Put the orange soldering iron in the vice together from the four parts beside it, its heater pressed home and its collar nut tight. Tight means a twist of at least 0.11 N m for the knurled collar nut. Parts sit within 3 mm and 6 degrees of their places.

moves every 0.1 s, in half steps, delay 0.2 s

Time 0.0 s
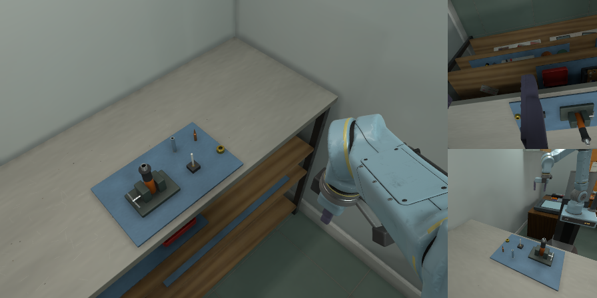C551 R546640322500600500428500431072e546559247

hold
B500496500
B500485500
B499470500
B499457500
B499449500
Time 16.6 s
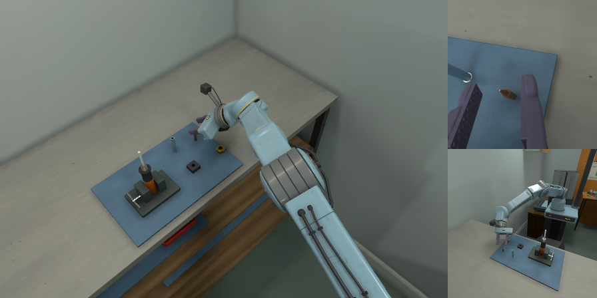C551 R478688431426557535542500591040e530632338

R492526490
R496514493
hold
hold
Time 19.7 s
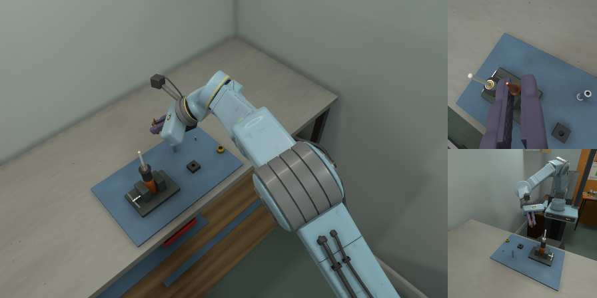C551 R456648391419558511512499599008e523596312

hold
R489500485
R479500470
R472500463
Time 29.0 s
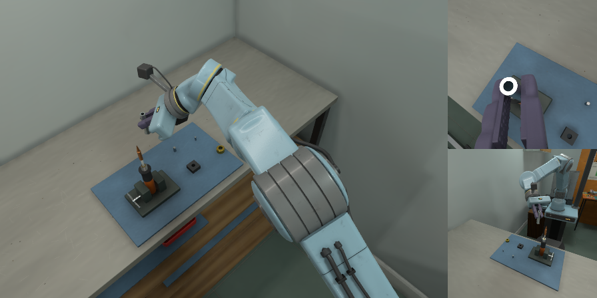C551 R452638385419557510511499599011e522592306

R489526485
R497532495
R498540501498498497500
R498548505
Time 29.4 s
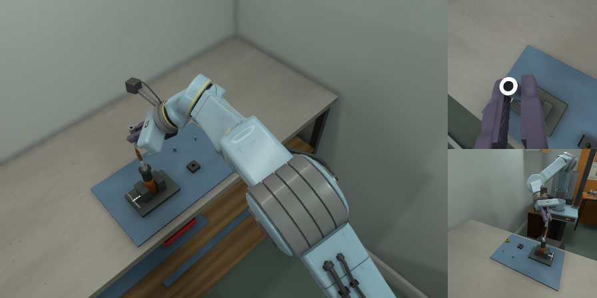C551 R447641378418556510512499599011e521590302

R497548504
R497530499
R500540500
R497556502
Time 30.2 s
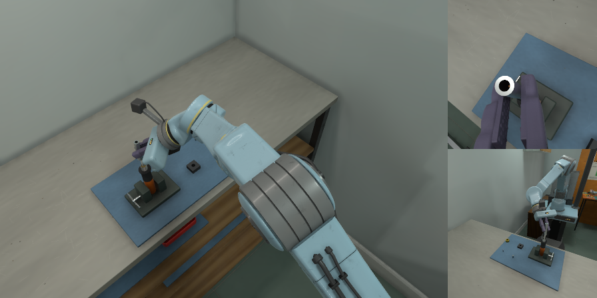C551 R447656378419558509511500599011e518595305

R502508499
hold
hold
hold
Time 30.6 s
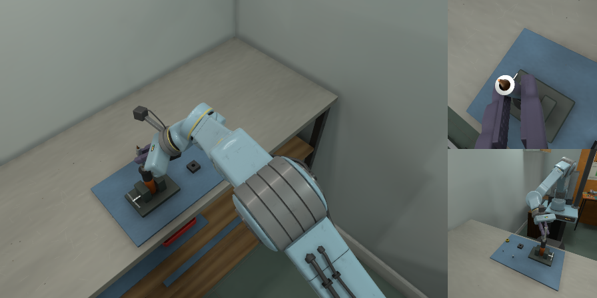C551 R447660378419557509511500599011e517596306

R500500500500500500510
hold
hold
hold
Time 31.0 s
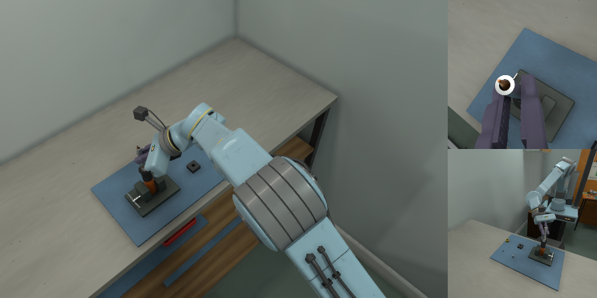C551 R447660378419557509511500599011e517596306

R512498500500500500533
R531496503
R550502516
R563518536500498500500
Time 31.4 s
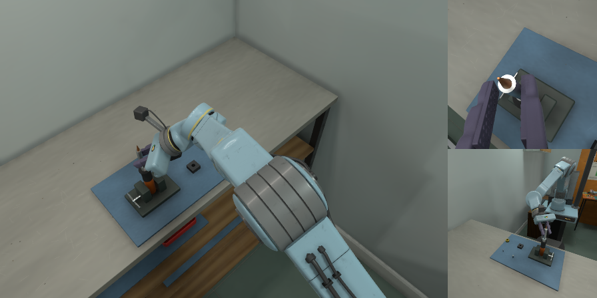C551 R448660378419558509511500599028e517596306

R567534550500496500500
R566544561500494500500
R561546564500494500500
R563550568500494500500
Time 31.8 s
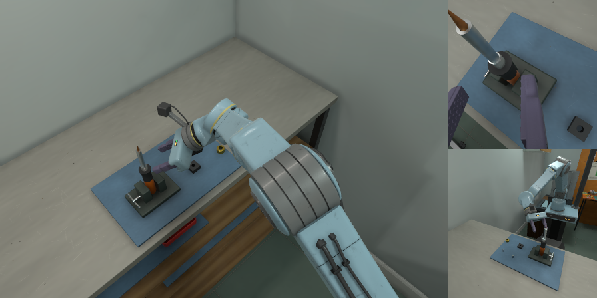C551 R461664385419558508510500600054e523596312

R563548568501494502500
R563546568501494502500
R562548566500494500500
R561548564500494500500
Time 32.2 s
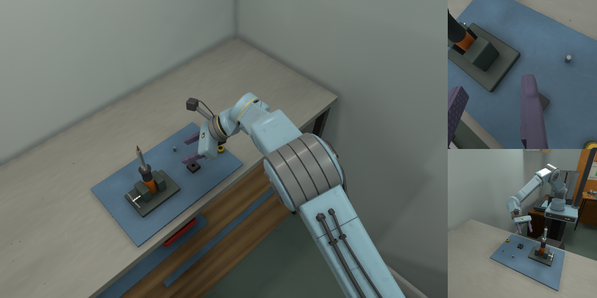C551 R475674400418557504505499600054e530608327

R560546563500496500500
R555542558500496500500
R542532547500496500500
R527522533
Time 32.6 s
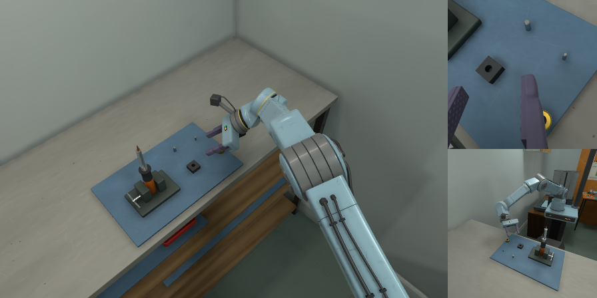C551 R489685414418558500500499600054e539623339

R515510515
R507504505
hold
hold
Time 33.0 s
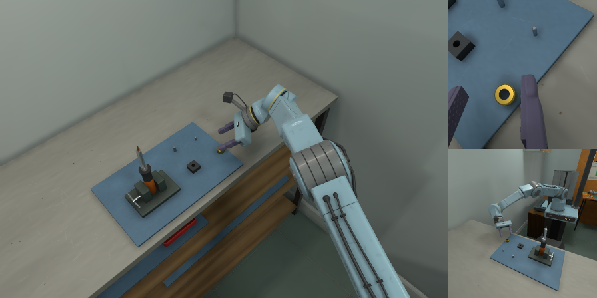C551 R496690421418558499498500600054e545634345

hold
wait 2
R497500499
hold
hold
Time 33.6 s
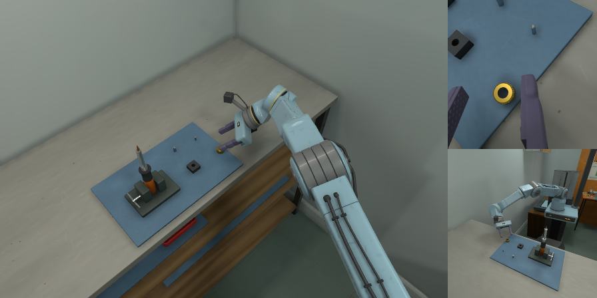C551 R496690421418558499498499600054e545634345

hold
R497516495
R495534487
R494540485e486510499
R497534486500500500484
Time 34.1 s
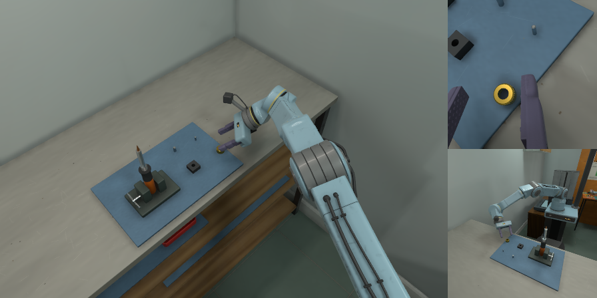C551 R495691421418558499498500600054e545635345

R498526488
R500514491
hold
hold
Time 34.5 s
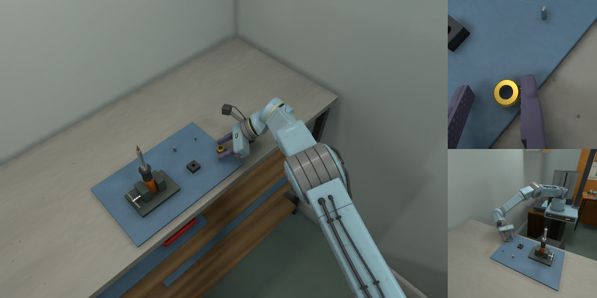C551 R494699418418558499498499600042e542636345

R500500500
hold
R500500500500500500462
hold
hold
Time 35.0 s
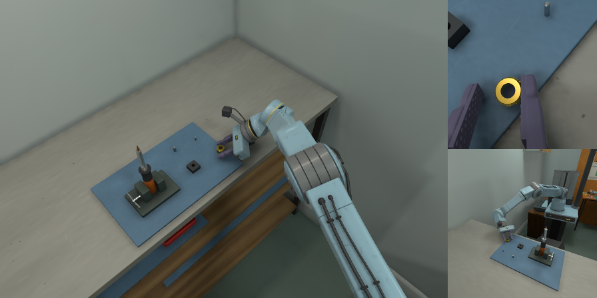C551 R494700417418558499498499600038e542636345

hold
hold
hold
R500496500
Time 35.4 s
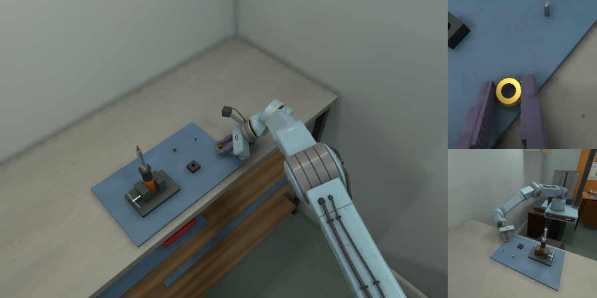C551 R494700417418558499498499600024e542635345

R500474500
R496448497
R488426486499498503500
R477414476498496505500
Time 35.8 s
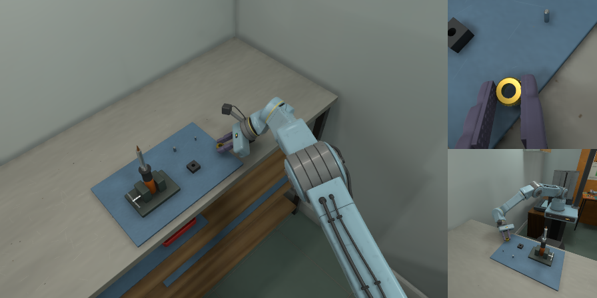C551 R494696417418558499498499600024e542634344

R463414463499494507500
R452422451499494507500
R446428443499494507500
R445430442500494509500
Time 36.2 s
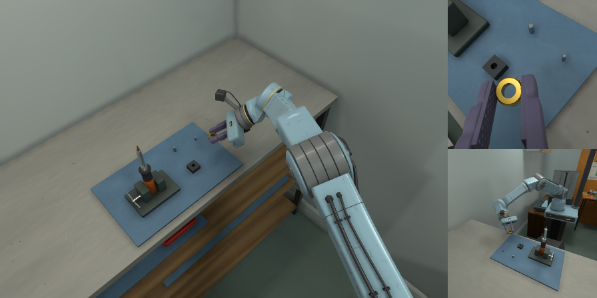C551 R488678411416554496495500600024e541621339

R444432440499494510500
R444432440499494510500e477450455
R445430442499494510500e478456457
R446432443499494510500e483460461
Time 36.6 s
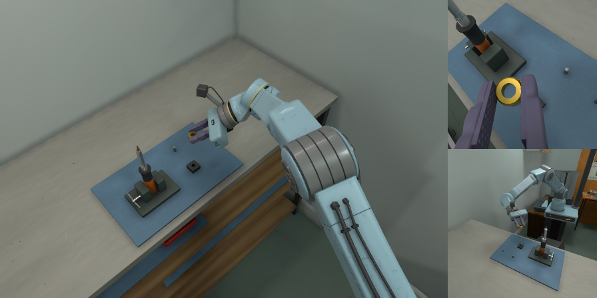C551 R475662398413548493491500600024e536607330

R449436446499494510500
R452444451498494508500
R463458463498496505500
R478474478500498504500
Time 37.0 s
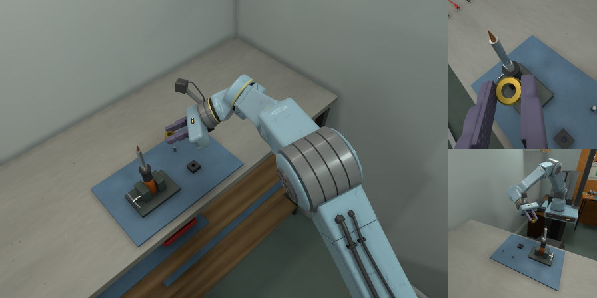C551 R464648385410541488487500599024e532598320

R491486489
hold
hold
hold
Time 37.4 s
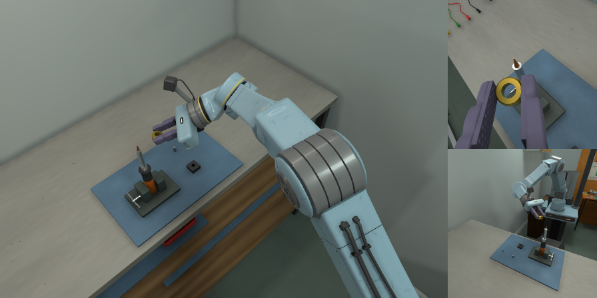C551 R459642381409539487485500599024e531594316

hold
R480502497
R459502496
R448504492
R451504491
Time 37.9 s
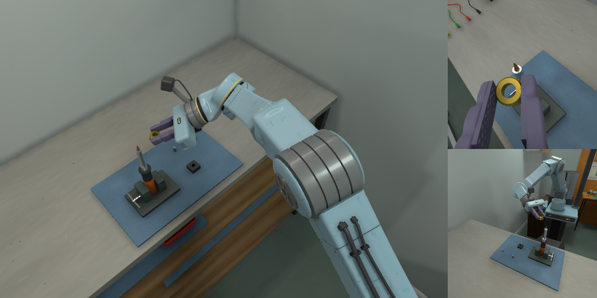C551 R457643381409539487485500599024e530595316

R467512493
R483522498
R494524501
R497520499
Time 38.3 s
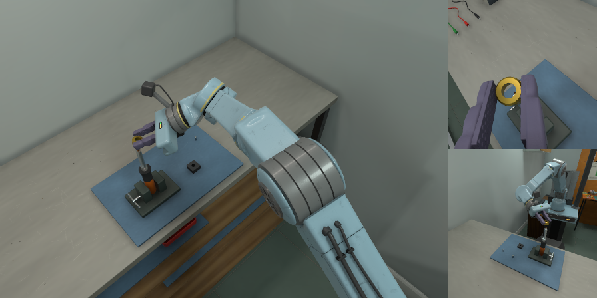C551 R448645379409539487485500599024e525598316

R500518500
R500516500
R497514499
R497512499
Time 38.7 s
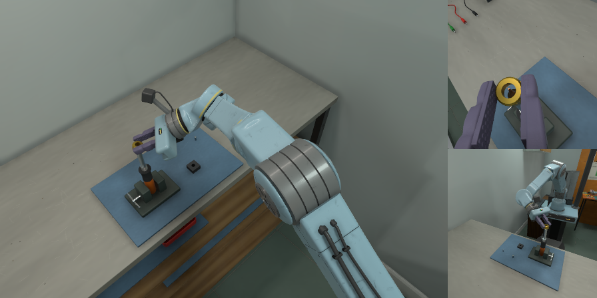C551 R447649379409539487485500599024e524600317

R497508499
R497508499
R497508499
R497508499501500497500
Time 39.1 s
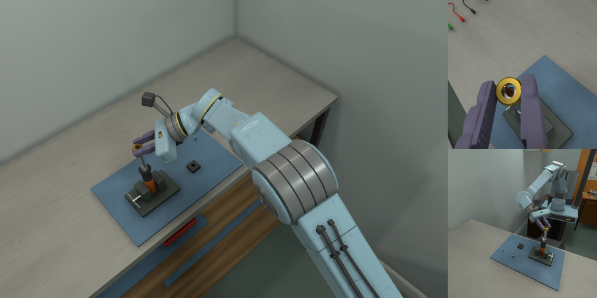C551 R446652379409539487485500599024e524601317

R500506500501500490500
R503506501502500483500
R503504501503500477500
R503504501504500475500
